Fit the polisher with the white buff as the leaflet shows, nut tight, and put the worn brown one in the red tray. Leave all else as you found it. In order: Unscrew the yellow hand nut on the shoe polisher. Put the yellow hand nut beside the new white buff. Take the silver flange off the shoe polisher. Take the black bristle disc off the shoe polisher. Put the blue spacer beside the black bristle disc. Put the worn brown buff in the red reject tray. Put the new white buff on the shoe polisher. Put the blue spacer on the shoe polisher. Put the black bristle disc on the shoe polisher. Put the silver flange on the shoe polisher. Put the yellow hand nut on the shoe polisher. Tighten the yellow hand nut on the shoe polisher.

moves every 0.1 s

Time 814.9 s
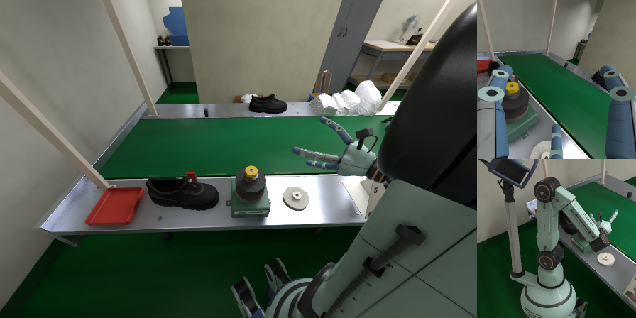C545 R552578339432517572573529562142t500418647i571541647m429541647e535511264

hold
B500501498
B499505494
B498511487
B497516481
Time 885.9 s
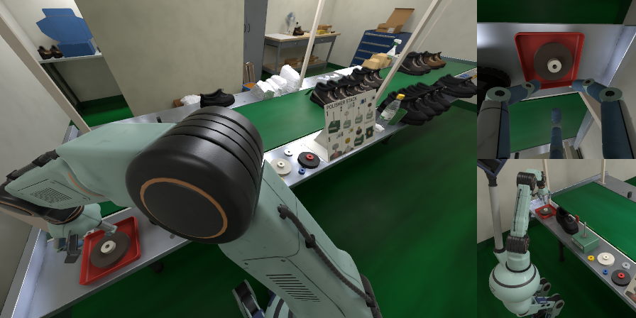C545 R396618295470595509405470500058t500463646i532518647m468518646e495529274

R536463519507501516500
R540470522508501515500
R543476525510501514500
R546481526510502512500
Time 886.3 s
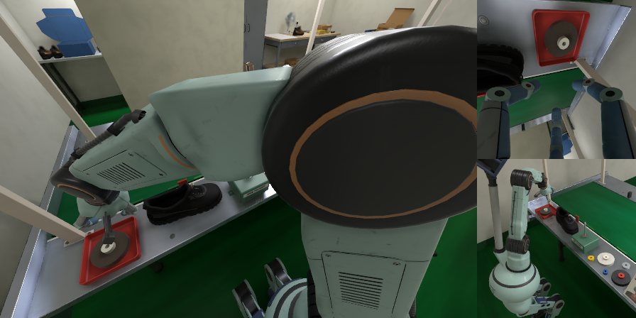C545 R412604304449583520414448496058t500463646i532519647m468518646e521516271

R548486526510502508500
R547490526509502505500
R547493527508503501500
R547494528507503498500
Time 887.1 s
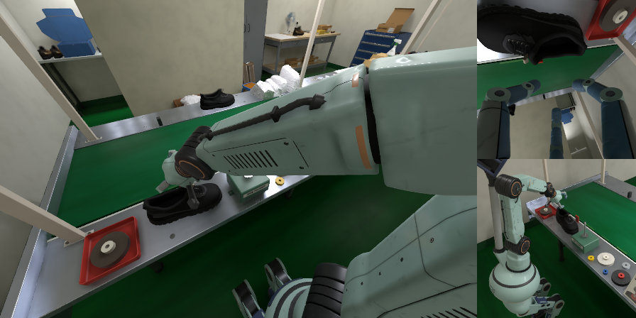C545 R451597326447575541416447489058t500463646i532519647m468518646e549510258

R547495529505504492500
R548495529505503491500
R549494530505503491500
R548495530505504492500
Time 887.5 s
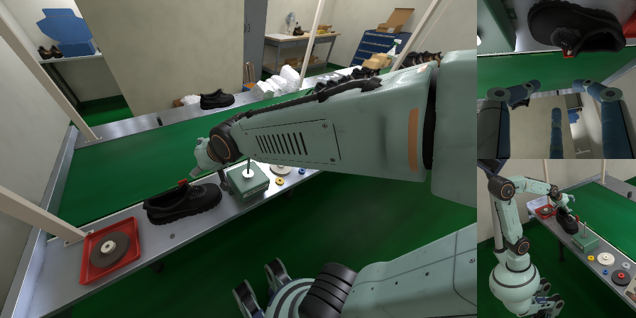C545 R474595340459577549410458489058t500463646i532519647m468518646e552510250

R548495530505504492500
R548495529504504491500
R548495529504504491500
R548495529505504491500
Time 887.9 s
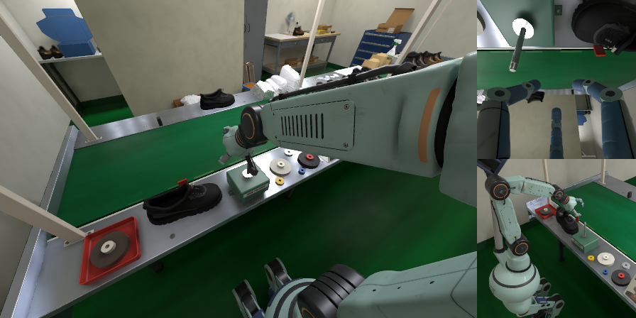C545 R495593352470577556405470491058t500463646i532519647m468518646e548510246

R549496529505504491500
R549498530504504491500
R549500530503504491500
R548502529502504491500
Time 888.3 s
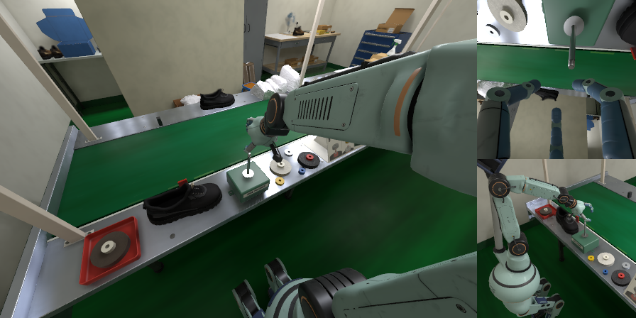C545 R516592365482577562402482494058t500463646i532519647m468518646e542510248

R548504529500504491500
R548508530496503491500
R547514530491503492500
R544519529488502493500
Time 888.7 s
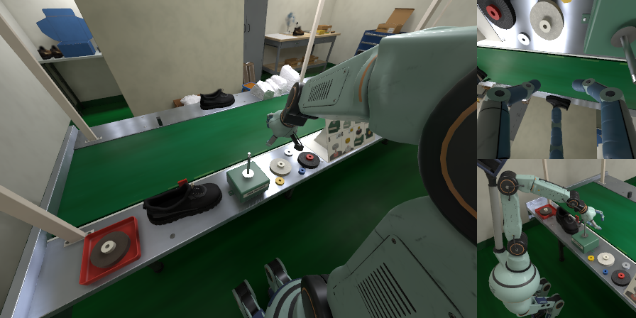C545 R537595377494582557400494499058t500463646i532519647m468518646e538511261

R540527526485501494500
R535535523483501495500
R526545518482501497500
R516551512482501499500
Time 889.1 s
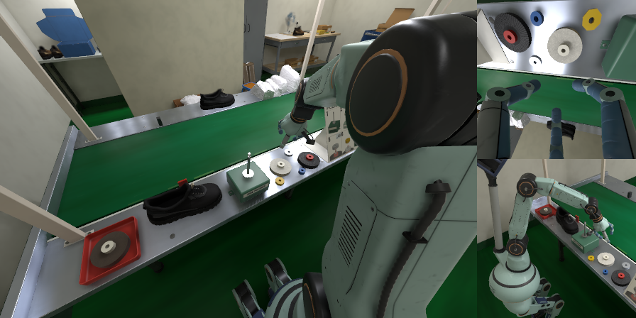C545 R552610386501594535400500501058t500463646i532519647m468518646e540516285

R508553507483501500500
R503554503482500500500
R500550502482500501500
R499544501484500501500
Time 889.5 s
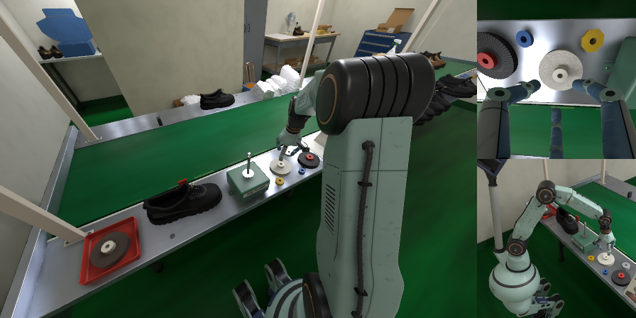C545 R554633387500600509400500501058t500463646i532519647m468518646e543528307

R499530501490500500500
R500517500
R500508499
hold
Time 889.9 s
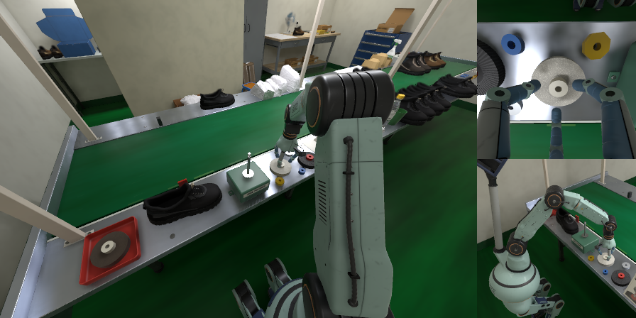C545 R554642387500600500400500502058t500463646i532519647m468518646e544534314

hold
hold
R499506499t500504500i496498500m504498500
R498512499
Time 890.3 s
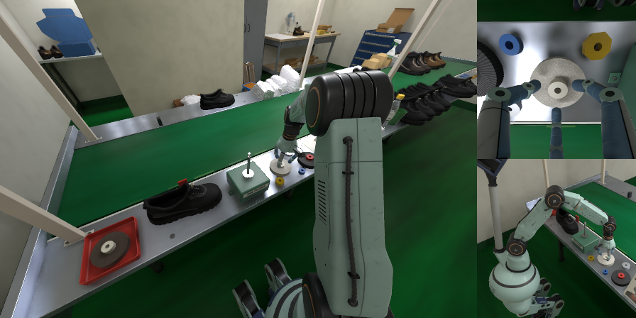C545 R554644386500600500400500501055t500465646i531518647m470518646e544534314

R499514499i496498500
R500512499t500504500i496497500m504498500
R500507499i496497500m504498500
Rt500504500i496498500m504498500
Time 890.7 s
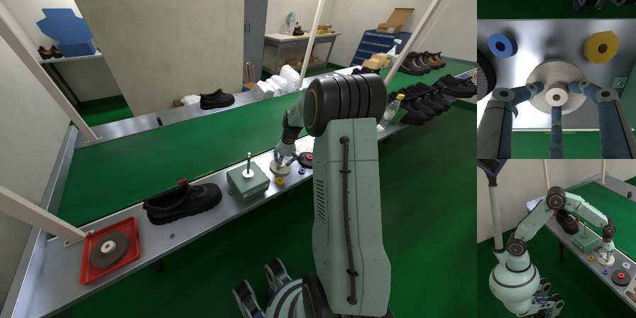C545 R554647386500600500400500501044t500469646i526515646m474515646e544536316

R500501501t500504500i496498500m504498500
Ri496498500m504498500
Rt500504500i496498500m504498500
Rt500504500i496498500m504498500
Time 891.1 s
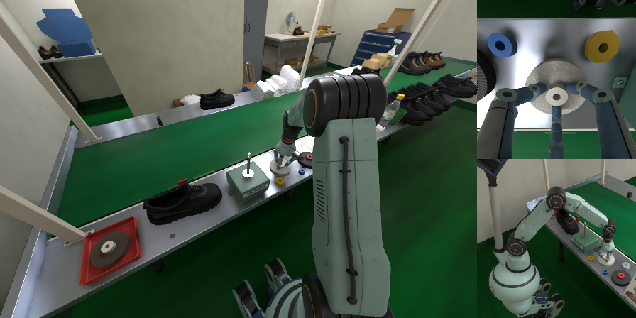C545 R554648386500600500400500501035t500474646i522513646m478513646e544536316

Ri496498500m504498500
Rt500504500i496498500m504497500
Rt500501500i499499499m501499499
Rt500504498i494497497m506496497
Rt500507497i489494495m511494495
R500499500t500509496i488493494m512493494
R500490500t500508497i489493495
R500478500501500500500i489494495m511494495
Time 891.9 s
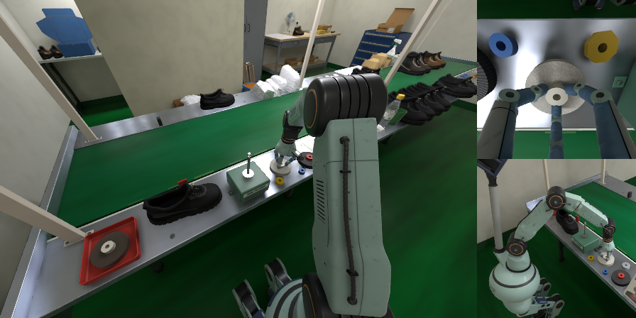C545 R554646386500600500400500501029t500477646i520511646m481511646e544535315

R500464499508500500500
R499454497514500500500
R496449495517500499500
R493447493518500499500
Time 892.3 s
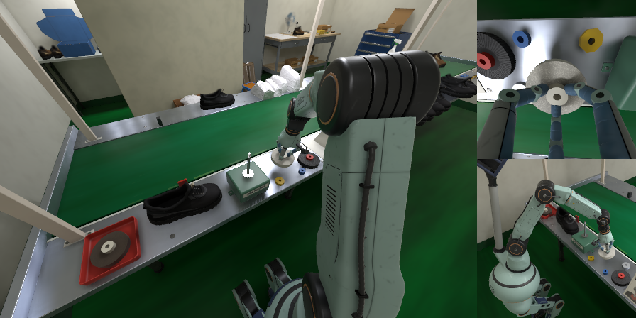C545 R553628386501598518400500502028t500477646i520511646m482510645e542524300

R489448490518500500500
R485451487518500501500
R480453484518500502500i489493495m510497496
R476458481517499503500
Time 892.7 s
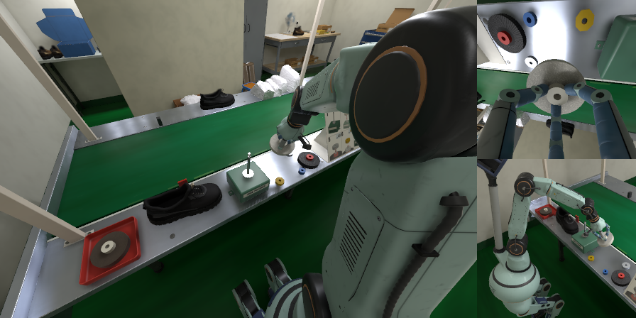C545 R546606381500590544400499501028t500478645i520511646m482510645e539513276

R472462477516499504500
R468466474513499505500
R465470473507498506500
R463474474502498506500
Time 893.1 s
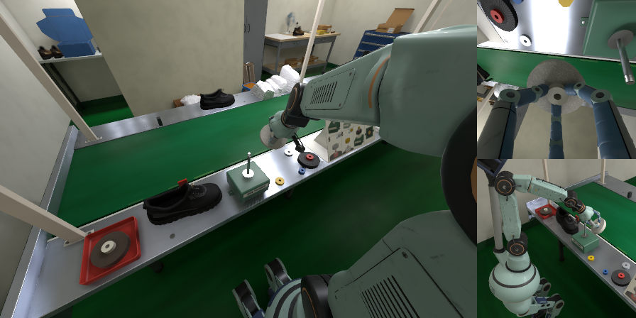C545 R535593372494580560400493499027t500478645i520511646m482510645e539510253

R461479473495497506500
R460487472488497505500
R464503476484498502500
R470519481481499500500i490493495m509499496
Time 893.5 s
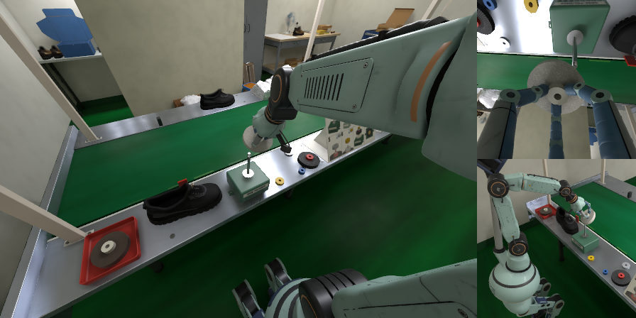C545 R516586359487586549401486498027t500478645i520511646m483509645e543510247

R482524490481499498500
R492521497483499496500
R498513500489499497500
hold
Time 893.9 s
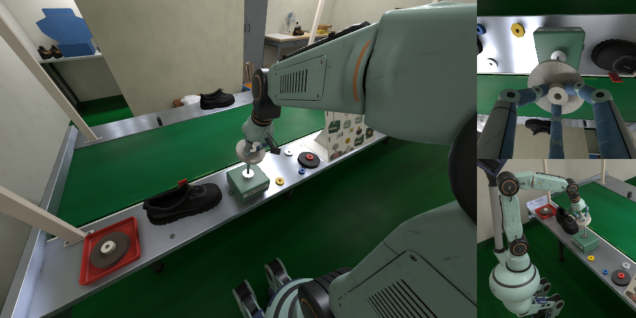C545 R512595355490595529401490500026t500478645i520511646m483510645e541510257

R500500500499500500500
R500500500
hold
R500503501
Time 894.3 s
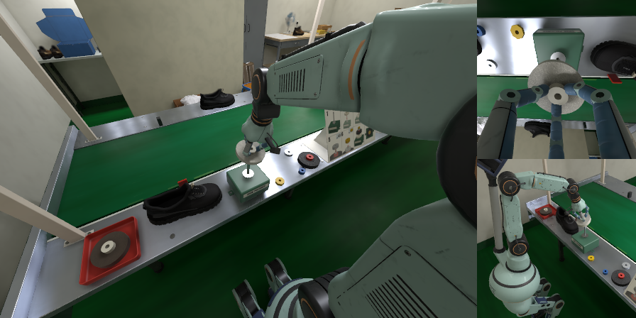C545 R512595355490596528401490500026t500479645i520511646m483510645e541510258

R499505502i489493495m508500497
R498505505
R497503508499500499500
R497502507495500498500
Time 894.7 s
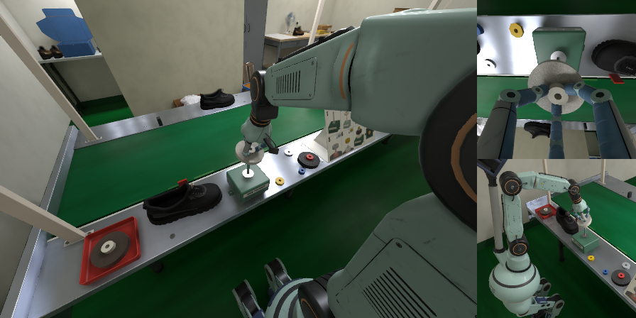C545 R511597357491596527400491500026t500479645i520510646m484510645e540511261

R497503505490500497500
R498504504486500496500
R498504503486500495500
R499502502491500497500i487493495
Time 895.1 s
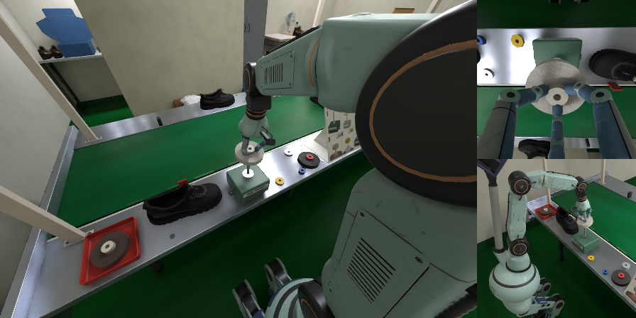C545 R511598358497600509400497502027t500478645i520510646m484512645e536513272

Ri488494495m507497498
hold
Ri487494494m508495497
hold
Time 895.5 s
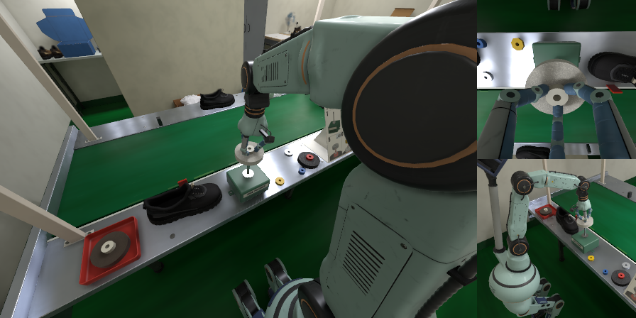C545 R511598359498600507400498502028t500478645i520510646m482513646e536513274

R500502499499500500500t501506497i487494494m509493495
R499505498498500499500
R499506500498500499500
R499507501498500499500
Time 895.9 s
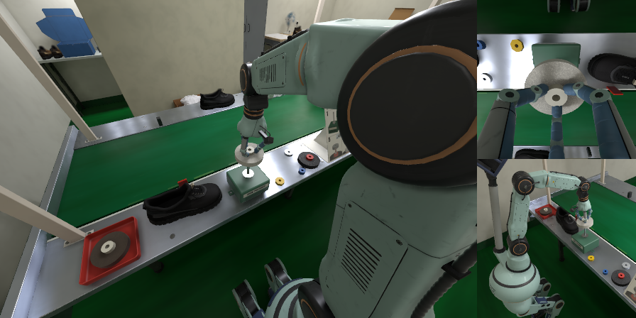C545 R510599358499600505400499502029t500477645i519510646m481512646e535514276

R499507502497500499500i488496495
R499509503496500499500
R499516502
R500524501
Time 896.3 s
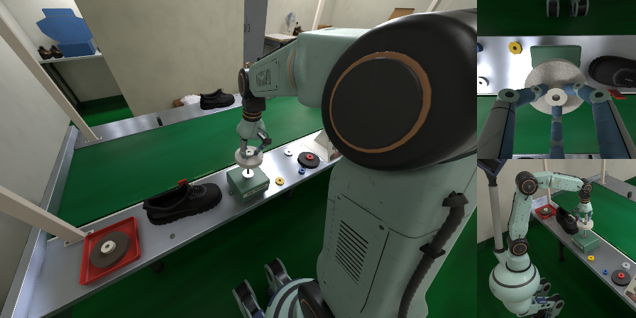C545 R510604359500600500400500502029t500477645i519510646m481512646e534515280

R500533501
R500537500
R499535500
R500529500i487497495m510493496
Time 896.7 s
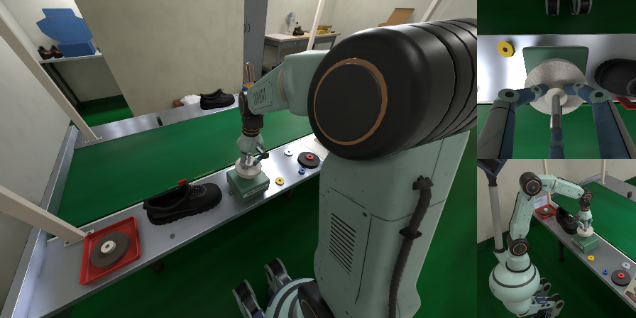C545 R510619359500600500400500502029t500476645i519509646m481512646e532517285

R500521501
R500512501
R500506500
hold
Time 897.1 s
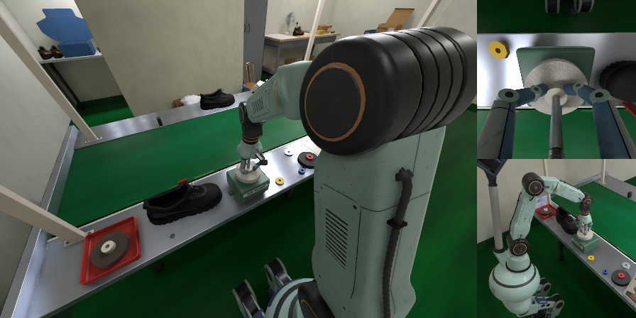C545 R510625359500600500400500502029t500476645i519510646m480512646e531519288

hold
Rt500504499i494499498m505496498
R499500501t500501500i500500501m501500500
R499494501t500498500i502501500m498501500
R500486501t500496500i504502500m496502500
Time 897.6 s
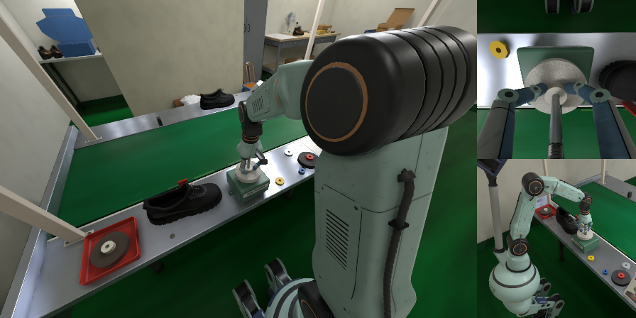C545 R510623359500600500400500502033t500474646i521510647m479512646e532518287

R500470500t500493500i507505500m492504500
R500457500t500493500i507506500m493504500
R500448500t500496500i505504500
R503447500501500500500m498501500
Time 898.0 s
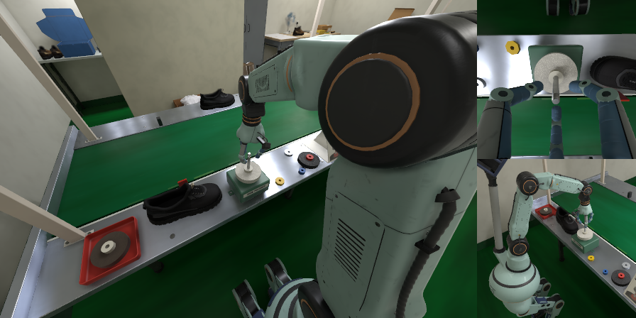C545 R510604359500600501400500502048t500468646i528516646m472516646e534516281

R514454503507500502500
R527466507513500503500
R539491509516500503500
R545515511518500502500
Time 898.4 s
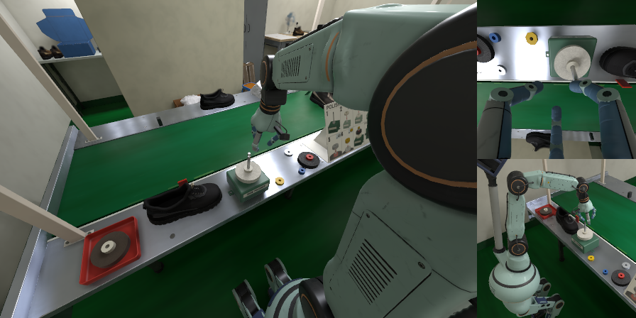C545 R523595363495598520400495501049t500468646i528516646m472516646e538512269

R545529512519500500500t500500501
R543534511518501498500
R543536511517501497500
R543537511515502495500
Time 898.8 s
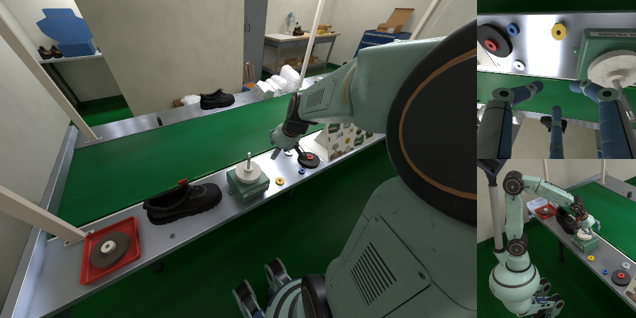C545 R541609369497590544400496500049t500468647i528516646m472516646e538511265

R544537511509502494500
R544536511502502494500
R544536513495502495500
R542536514489501496500
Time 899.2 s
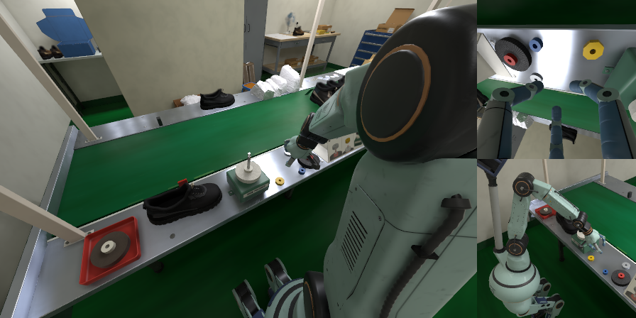C545 R560624374504590544400503502049t500468647i528516646m472516646e540514278

R542537514484501498500
R541536513483501499500
R536536511482500501500
R528533509482500502500
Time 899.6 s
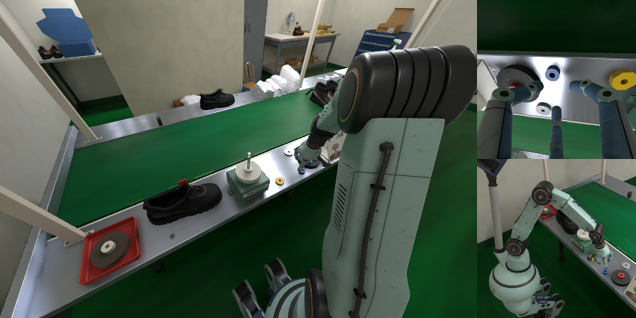C545 R575638378504597522400503502049t500468647i528516646m472516646e548524300

R516525507483500503500
R506516504484500503500
R502507501490500502500
hold
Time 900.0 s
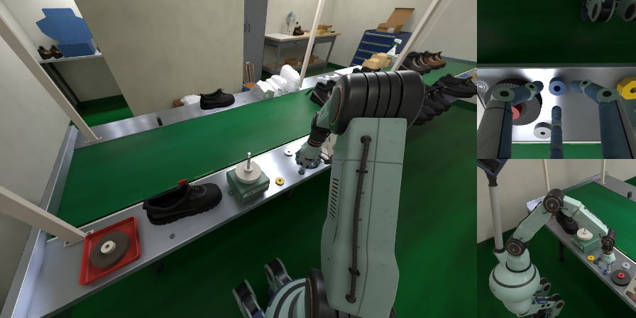C545 R579645379500600500400500501049t500468647i528516646m472516646e554534313

hold
hold
R500508500t500506500i496498500m504498500
R500515499
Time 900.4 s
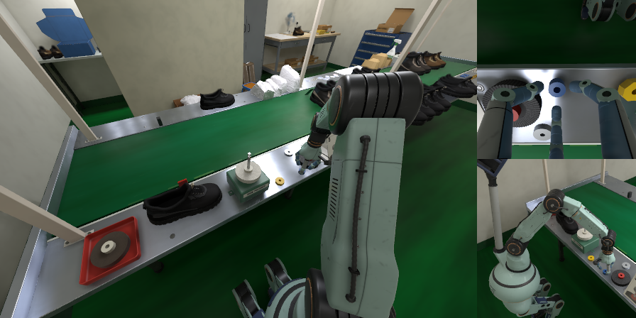C545 R579648379500600500400500501045t500470647i527515646m473515646e554534314

R500516499m504498500
R500512500t500506499i496498500m504498500
R500507500t500505500i496498500m504498500
R500503500t500505500m504498500
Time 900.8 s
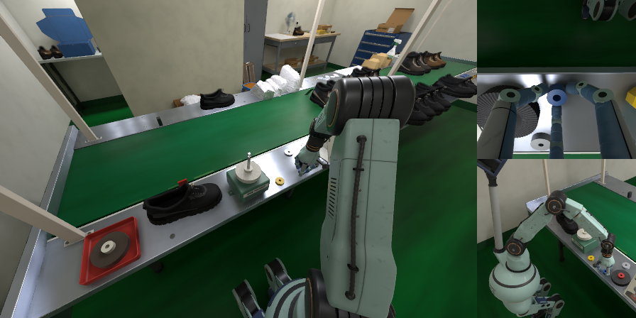C545 R579652379500600500400500501033t500477646i522513646m478513646e555536316

Rt500504500i496498500m504498500
Rt500505500i496498500m504497500
Rt500505500m504497500
Rt500502499i498499499m502498499
Rt500506497i492495496m508495496
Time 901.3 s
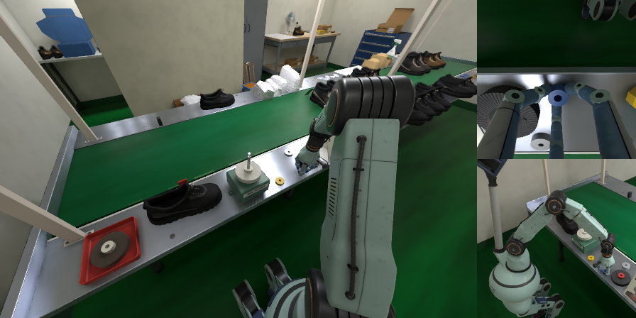C545 R579652379500600500400500501027t500481647i520512647m481511647e555536316

Rt500511494i486491492m514492492
Rt500513494i484491492m516491492
R500498500t500512494
R499489500
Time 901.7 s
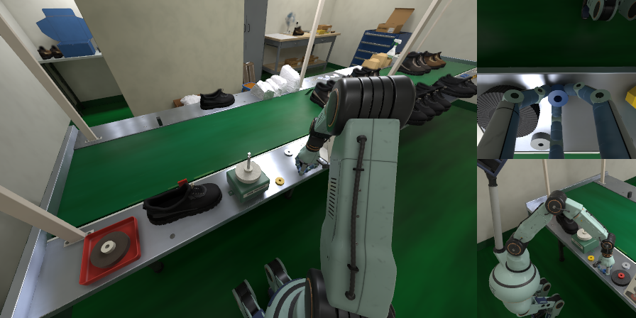C545 R579651379500600500400500501025t500482646i519511646m482510646e555536316

R498478499501500500500
R490465496507500498500
R481457492514500497500
R471456488517500497500
